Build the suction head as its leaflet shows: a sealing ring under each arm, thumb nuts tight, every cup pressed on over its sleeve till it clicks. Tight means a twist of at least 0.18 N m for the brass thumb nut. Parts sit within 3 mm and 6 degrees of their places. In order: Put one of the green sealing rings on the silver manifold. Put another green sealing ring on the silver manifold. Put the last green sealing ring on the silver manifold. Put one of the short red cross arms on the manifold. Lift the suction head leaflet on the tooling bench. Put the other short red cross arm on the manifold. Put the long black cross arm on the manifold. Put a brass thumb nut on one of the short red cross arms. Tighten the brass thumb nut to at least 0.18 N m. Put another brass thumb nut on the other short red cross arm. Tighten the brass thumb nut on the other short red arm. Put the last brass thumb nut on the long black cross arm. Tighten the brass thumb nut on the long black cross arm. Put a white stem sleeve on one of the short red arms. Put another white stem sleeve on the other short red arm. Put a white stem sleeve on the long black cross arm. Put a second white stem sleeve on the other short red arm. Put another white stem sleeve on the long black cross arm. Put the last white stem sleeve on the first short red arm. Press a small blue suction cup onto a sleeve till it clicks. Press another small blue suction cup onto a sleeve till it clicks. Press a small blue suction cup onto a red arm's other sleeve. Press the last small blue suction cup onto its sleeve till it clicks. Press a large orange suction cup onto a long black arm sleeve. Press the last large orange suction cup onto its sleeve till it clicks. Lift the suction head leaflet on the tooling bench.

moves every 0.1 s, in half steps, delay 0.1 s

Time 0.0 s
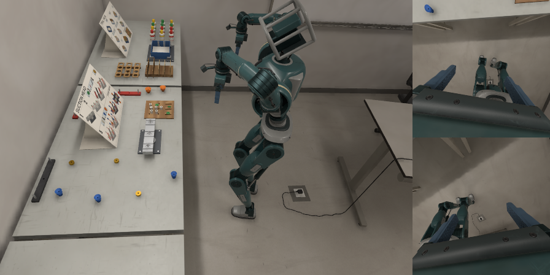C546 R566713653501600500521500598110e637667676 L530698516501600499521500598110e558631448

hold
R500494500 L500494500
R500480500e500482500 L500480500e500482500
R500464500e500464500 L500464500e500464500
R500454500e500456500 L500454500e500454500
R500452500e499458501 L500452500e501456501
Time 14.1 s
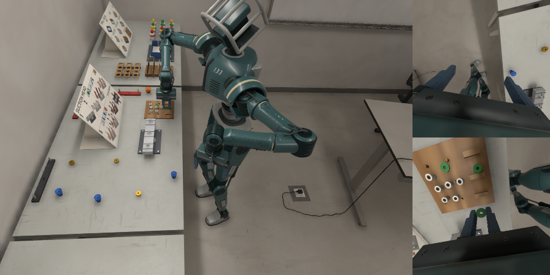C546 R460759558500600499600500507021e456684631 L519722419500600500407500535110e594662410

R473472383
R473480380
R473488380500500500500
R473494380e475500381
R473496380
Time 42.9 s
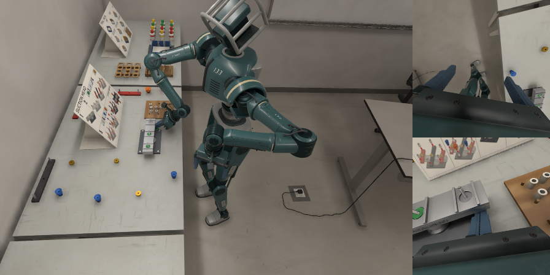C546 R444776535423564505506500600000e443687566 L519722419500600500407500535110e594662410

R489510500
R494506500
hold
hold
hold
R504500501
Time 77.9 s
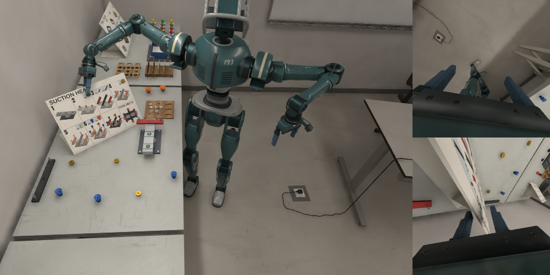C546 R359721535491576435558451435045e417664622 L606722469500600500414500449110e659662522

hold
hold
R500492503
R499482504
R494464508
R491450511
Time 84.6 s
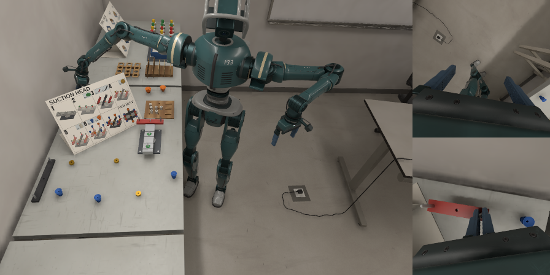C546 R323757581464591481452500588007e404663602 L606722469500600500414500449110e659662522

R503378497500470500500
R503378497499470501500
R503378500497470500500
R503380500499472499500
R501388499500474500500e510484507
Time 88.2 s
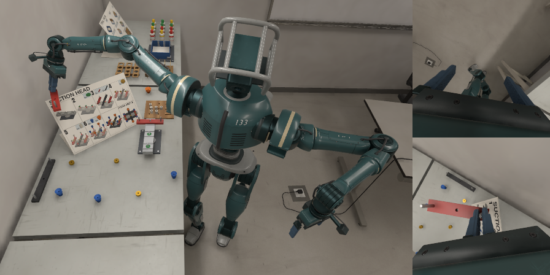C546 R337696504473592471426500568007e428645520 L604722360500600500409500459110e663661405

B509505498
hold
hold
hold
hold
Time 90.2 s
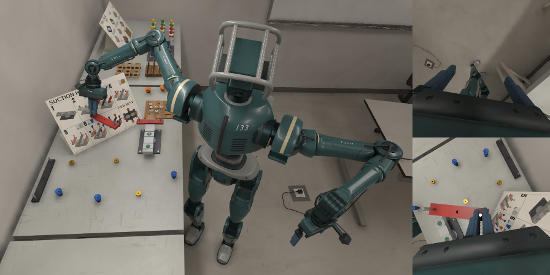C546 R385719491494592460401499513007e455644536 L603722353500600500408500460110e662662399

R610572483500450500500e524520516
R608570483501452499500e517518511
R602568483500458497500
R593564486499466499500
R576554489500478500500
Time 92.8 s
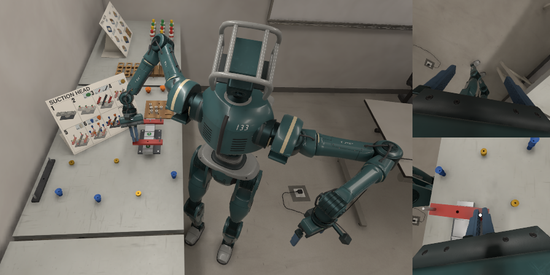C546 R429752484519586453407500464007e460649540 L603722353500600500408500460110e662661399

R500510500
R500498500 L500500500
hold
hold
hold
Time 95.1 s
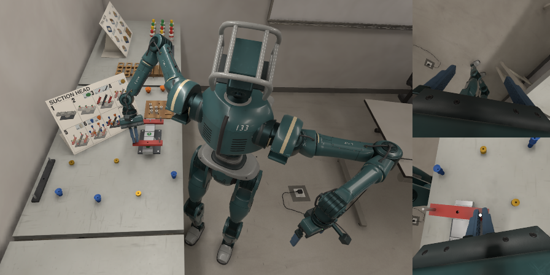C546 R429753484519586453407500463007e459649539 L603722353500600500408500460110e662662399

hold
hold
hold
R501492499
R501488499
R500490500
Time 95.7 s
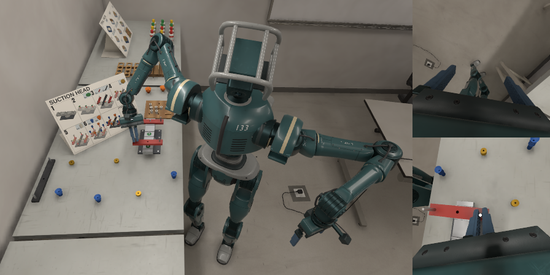C546 R429752484519586453407500464007e459648539 L603722353500600500408500460110e662662399

hold
hold
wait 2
R501504499
R501506499
R500508500
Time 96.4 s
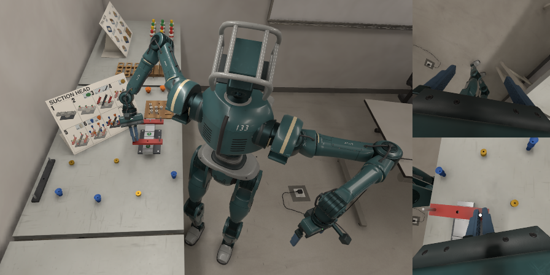C546 R429751484518586453407500464007e460648539 L603722353500600500408500460110e662662399

R500508500
R500510500
R500510500
R500498500
hold
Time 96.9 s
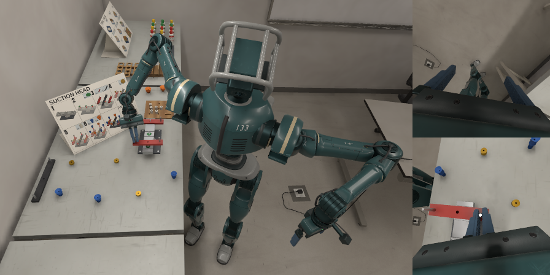C546 R429753484520586453407501464007e458649539 L603722353500600500408500460110e662662399

hold
hold
R500500500
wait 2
R500494500
R500490500
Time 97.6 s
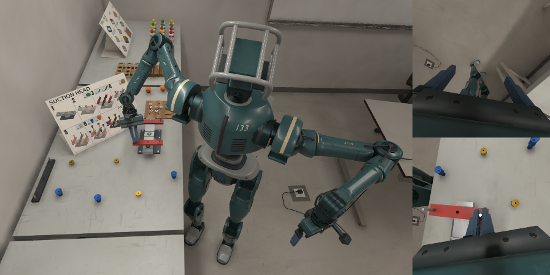C546 R429753484519586453407500464007e459648539 L603722353500600500408500460110e662662399

R501490501
hold
hold
hold
R497502500
R497504500500502500500
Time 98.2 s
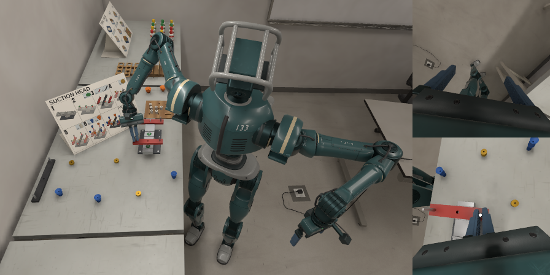C546 R429751484519586453407500464007e460647539 L603722353500600500408500460110e662662399

R499506501
R499508501
R499508501
R500510500
R500510500
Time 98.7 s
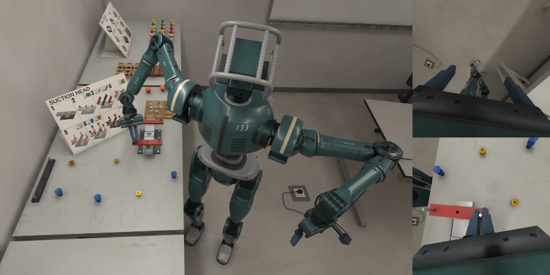C546 R429753484518586453407500464007e459648539 L603722353500600500408500460110e662662399

R500510500
R500510500
R500510500
R500510500
R500510500
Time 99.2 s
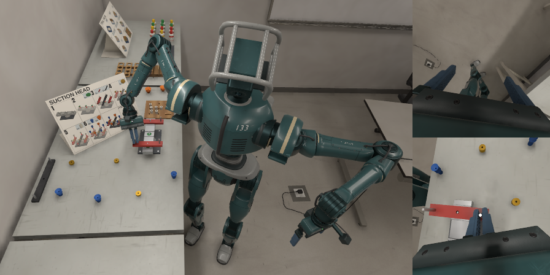C546 R429756484518586453407500464007e457650539 L603722353500600500408500460110e662662399

R500508500
R500508500
R500510500
R500500500500500500500
hold
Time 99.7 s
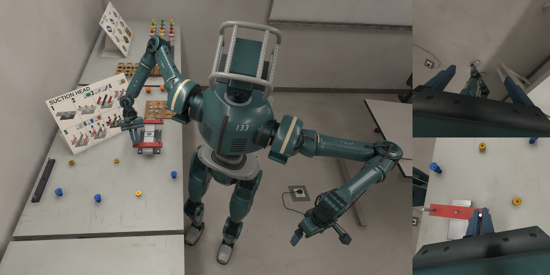C546 R429758484519586453407501464007e456652539 L603722353500600500408500460110e662662399

hold
hold
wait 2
R500492500
R501484501
R503478500
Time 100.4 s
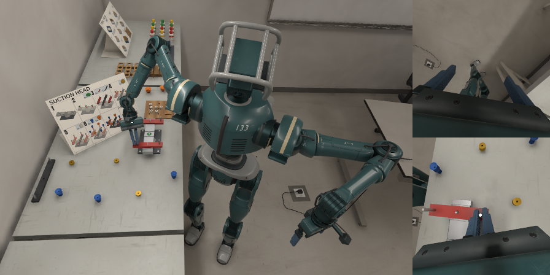C546 R429757484518586453407500464007e456651539 L603722353500600500408500460110e662662399

R501476499
R500478500500500500500
R500482500
R500490500
R500496500
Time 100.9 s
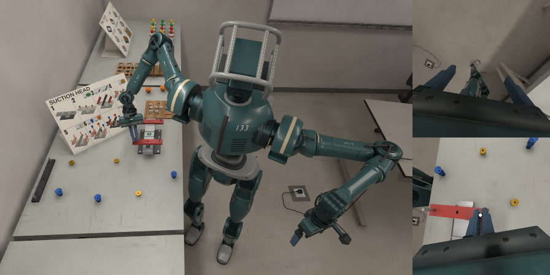C546 R429751484518586453407500464007e459647538 L603722353500600500408500460110e662662399

hold
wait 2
R501504501500502500500
R501508501
R501508499
R500508500
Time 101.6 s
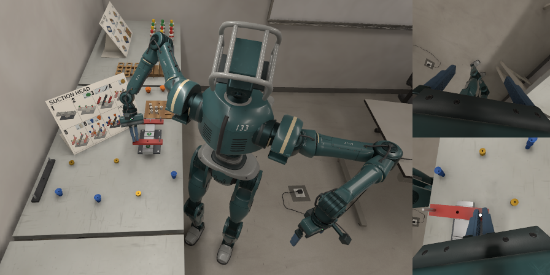C546 R429752485518586453406500465007e459647539 L603722353500600500408500460110e662662399

R500508500
R500510500
R500500500500500500500
hold
hold
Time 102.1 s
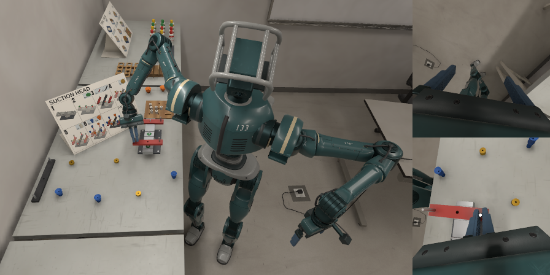C546 R429753484519586453406501465007e458648538 L603722353500600500408500460110e662662399

hold
hold
hold
R501492501500500500500
R501486501
hold
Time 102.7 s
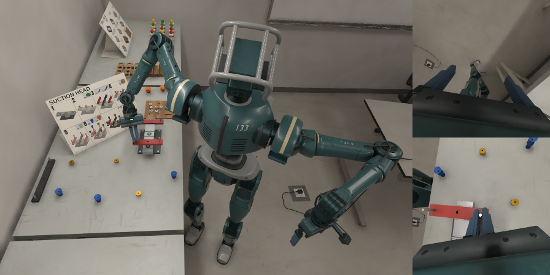C546 R429752485518586453406500465007e459647538 L603722353500600500408500460110e662662399

hold
hold
hold
R497500500503498500500
R497504500
R499508499
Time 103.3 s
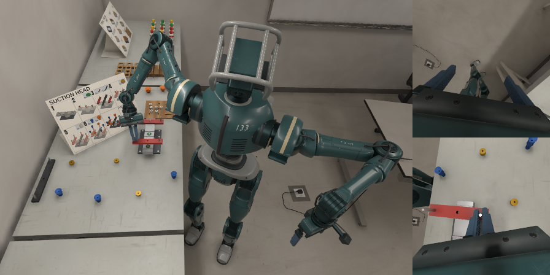C546 R429751485518587453406500465007e459646538 L603722353500600500408500460110e662662399

R500510500
R500510500
R500510500
R500510500
R499510501
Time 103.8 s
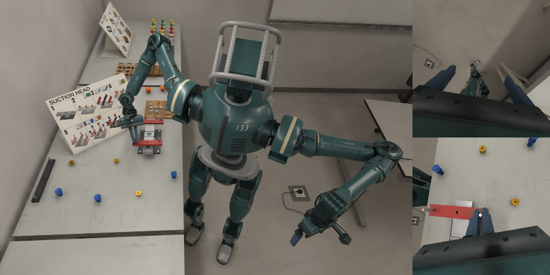C546 R429754484518587454407500464007e457647538 L603722353500600500408500460110e662662399

R500512500
R500512500
R500510500
R500510500
R500510500
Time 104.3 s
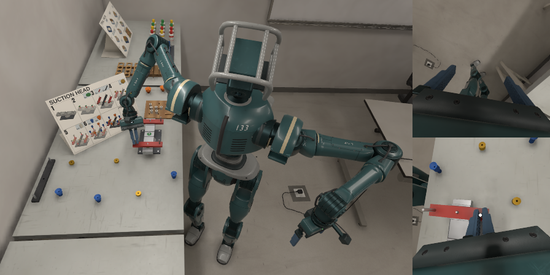C546 R429757485518587454407500464007e455649538 L603722353500600500408500460110e662662399

R500508500
R500504500
hold
hold
R500500500500500500515
hold
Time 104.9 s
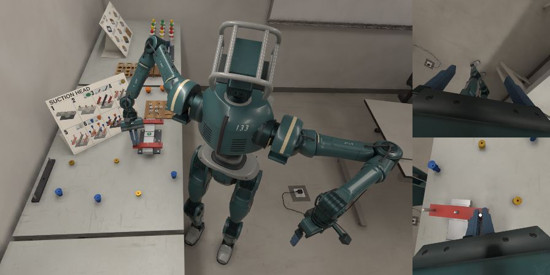C546 R429759484518587454407500464007e454650537 L603722353500600500408500460110e662662399

hold
hold
R500496500
R500488500
R501472501
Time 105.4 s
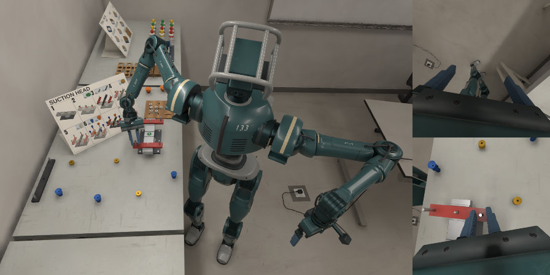C546 R429758484518587454407500464022e454650537 L603722353500600500408500460110e662662399

R500454500e528474503
R494446494500496500504e527470501
R477452480500488500500e494484492
R462466465499474499500e462502484
R451486456499454499500e431524476
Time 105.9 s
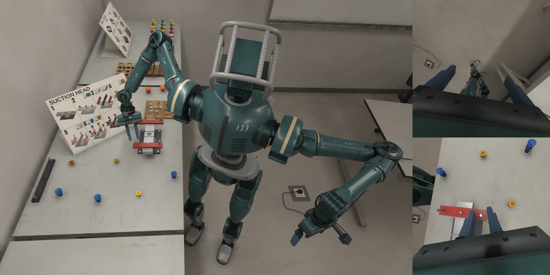C546 R427747483520587455408500461026e458644537 L603722353500600500408500460110e662662399

R449500455500438500500e412540466
R453506459499432501500
R459508467497430500500
R463508472499428499500
R465508473500428500500
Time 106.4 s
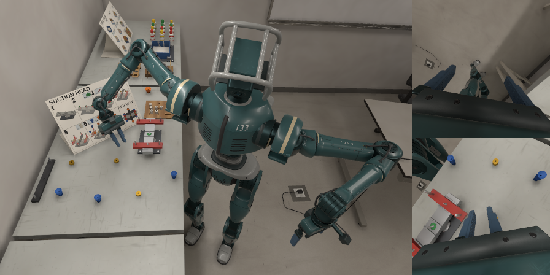C546 R414747472542586471442500419026e437653527 L603722353500600500408500460110e662662399

R463508474500428500500
R463508477500428500500
R462508476500428500500
R459508476500428500500
R458508477500430500500
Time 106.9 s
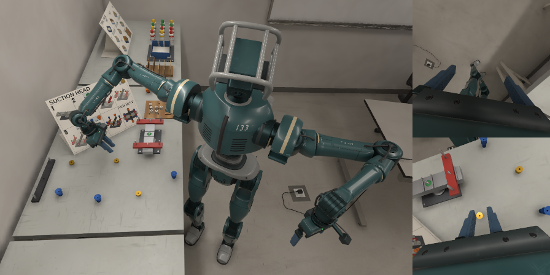C546 R404749465552585504506500400026e420665512 L603722353500600500408500460110e662662399

R458508477500430500500
R456508476501428501500
R455508474501428501500
R453508473501428501500
R453508473500428500500
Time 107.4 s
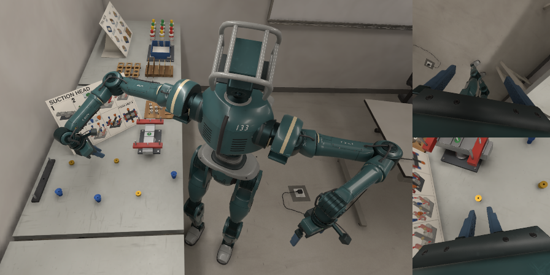C546 R392751459539585536567500426026e412676495 L603722353500600500408500460110e662662399

R452508472500428500500e487514450
R451508470501428501500
R449506469501428501500
R451508470501428501500
R449508469501428501500
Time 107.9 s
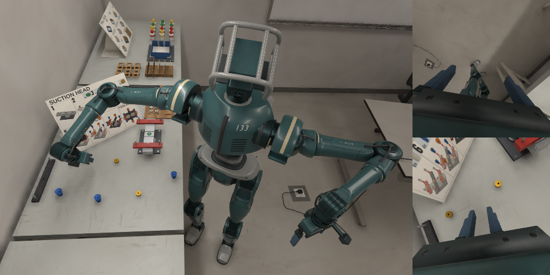C546 R380752452512584553597500477026e409680483 L603722353500600500408500460110e662662399

R451508465501428501500
R451508465501428501500
R449508463500428503500
R451508462500428503500
R451506462501428501500
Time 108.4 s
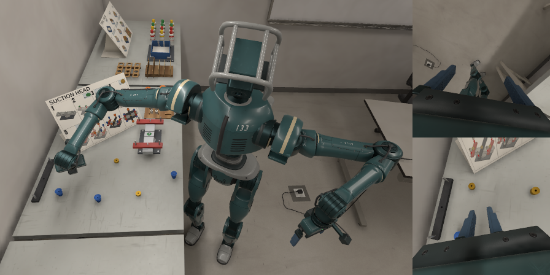C546 R367755442477583550590500543026e409682479 L603722353500600500408500460110e662662399

R452506460501428501500
R452508457500428503500
R452508455500428503500
R449508452500428503500
R442508448500434503500
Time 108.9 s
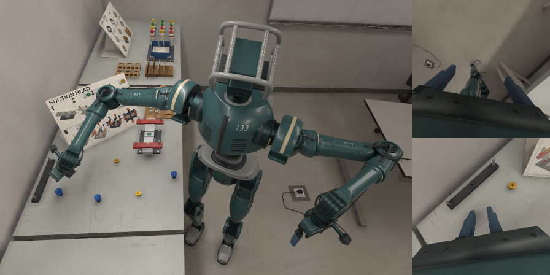C546 R352757430448583522538500593026e409681481 L603722353500600500408500460110e662662399

R439512445499444501500
R445514448499460501500
R456514459499478501500
R472514472497490500500e500508466
R486512486
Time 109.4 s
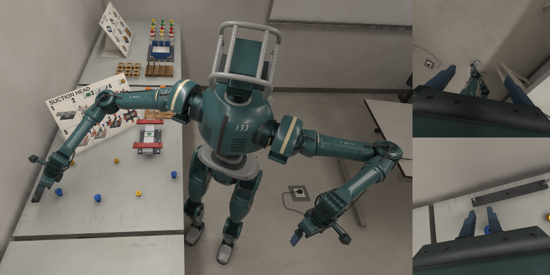C546 R338760417443582497494499600026e409684475 L603722353500600500408500460110e662662399

R494506494500500500500
hold
hold
R493508499
R484518496
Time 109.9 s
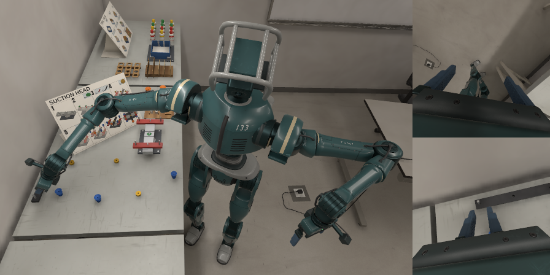C546 R336762415443582496493500600026e409685471 L603722353500600500408500460110e662662399

R477532491
R473538490
R475538494
R477532497
R482528499
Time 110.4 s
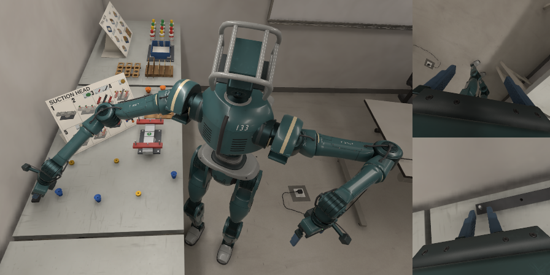C546 R331769413443582496493500600026e411691462 L603722353500600500408500460110e662662399

R484522499
R489514500
R494508500499500501474
R499504499
R497502500
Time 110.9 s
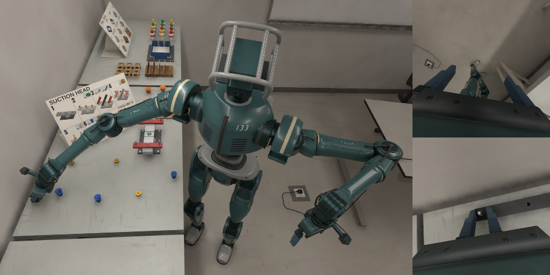C546 R327775413443582496493500600020e414696454 L603722353500600500408500460110e662662399

hold
hold
R500502500499500499500
hold
hold
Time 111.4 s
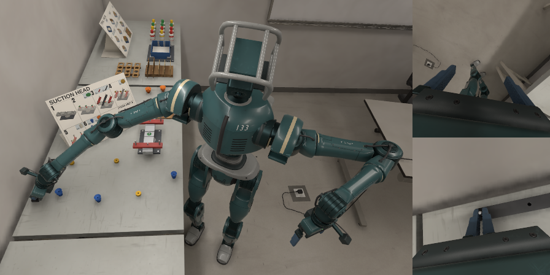C546 R327775413442582496493500600007e414697453 L603722353500600500408500460110e662662399

R500490500
R500476500
R506452506500502500500
R517432514501506501500
R534420528500514500500
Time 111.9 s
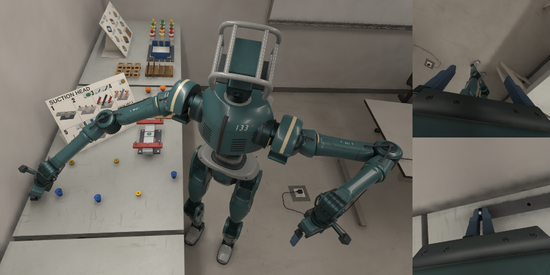C546 R327770413443582496493500600007e412693458 L603722353500600500408500460110e662662399

R549420544501520499500
R568428560501530499500
R582438574501542499500
R593450585503548500500
R597460589503552500500
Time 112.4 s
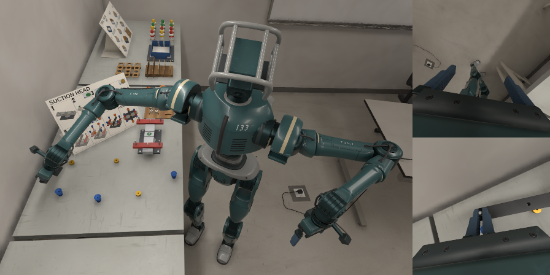C546 R340753423443582506512501599007e409679482 L603722353500600500408500460110e662662399

R599470591501552499500
R600476595501552499500
R599480599501554499500
R597484601504554499500
R596488602504552499500
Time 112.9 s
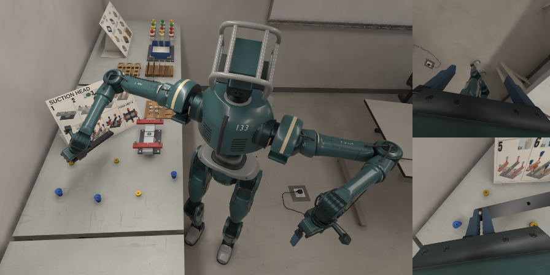C546 R368743450454582533560502580007e414672500 L603722353500600500408500460110e662662399

R595490603503552497500e532482564
R593490608503554497500
R592490606501554499500
R589492609503552497500
R586496609501550496500
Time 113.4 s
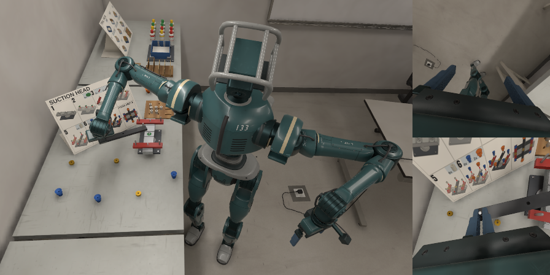C546 R390740475472582550589501546007e424666517 L603722353500600500408500460110e662662399

R582506605500542497500e569472561
R576516599501534499500e571474557
R559528579501522499500e551480534
R541540555501512496500e524488513
R521540530e503500500
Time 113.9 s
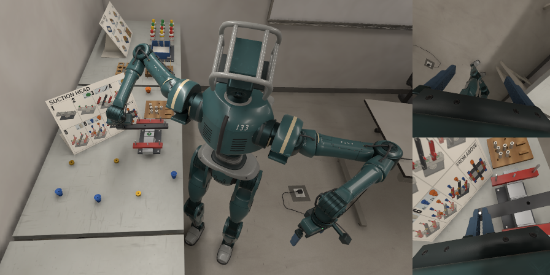C546 R413742504494582557600502509007e441658532 L603722353500600500408500460110e662662399

R507530513
R503516503
hold
hold
hold
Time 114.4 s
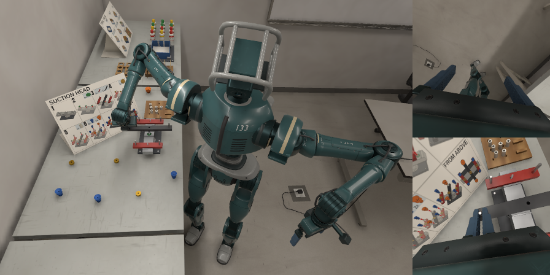C546 R416749508496582557600500507007e441658532 L603722353500600500408500460110e662662399

R500500500501502499500
R497502500
R497502497500504497500
R497502497500504497500
R497502497
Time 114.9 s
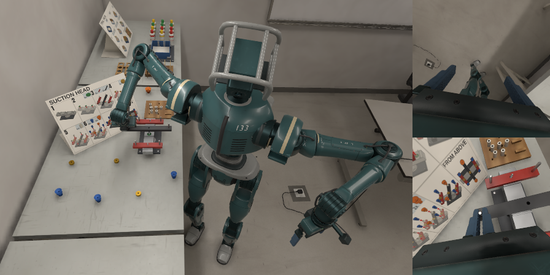C546 R415750508498582557600500505007e440659532 L603722353500600500408500460110e662662399

R499506499
R500508500501500499500
R500510500
R500510500
R500510500
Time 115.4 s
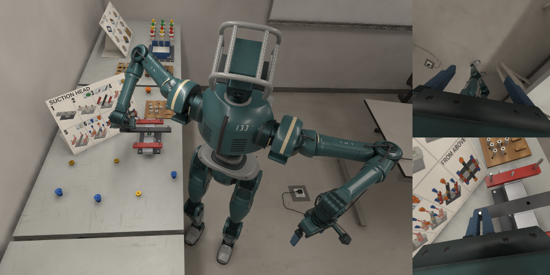C546 R415752508498582558600500504007e438659530 L603722353500600500408500460110e662662399

R501510499
R501510499
R500510500
R500510500
R500510500
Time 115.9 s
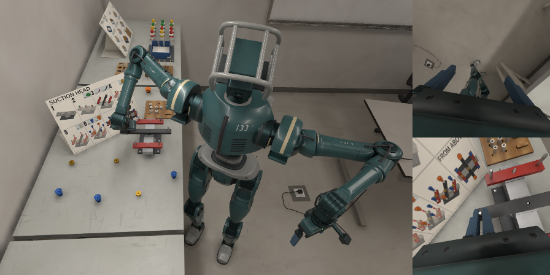C546 R415755508498582558600500504007e437660529 L603722353500600500408500460110e662662399

R501510499
R501510499
R500510500
R500508500
hold
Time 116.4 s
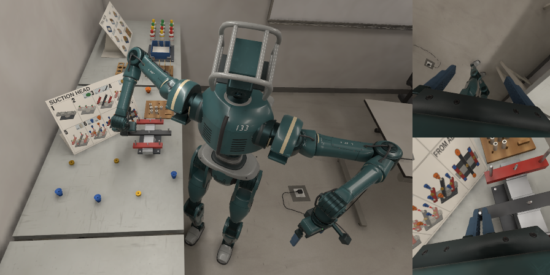C546 R415758508498582558600500504007e435661528 L603722353500600500408500460110e662662399

hold
R500500500500500500515
hold
hold
hold
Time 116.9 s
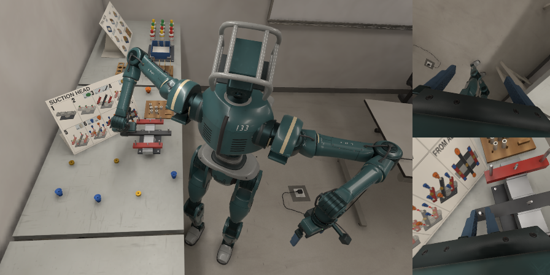C546 R415758508498582558600499504022e434661527 L603722353500600500408500460110e662662399

hold
R500494500e507504507
R500482500
R501464501
R500448500500500500514
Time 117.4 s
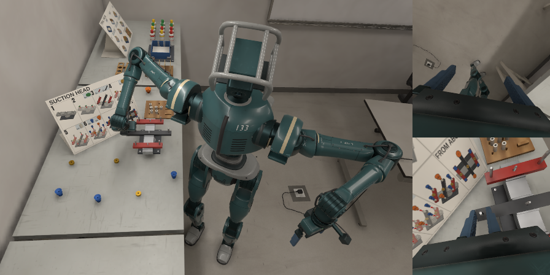C546 R415755508498582558600499504022e436661529 L603722353500600500408500460110e662662399

R486450491497498500500
R466464480496494499500
R438488463490484499500e486516491
R415512446482470499500e477522489
R401526438473458496500e472522480
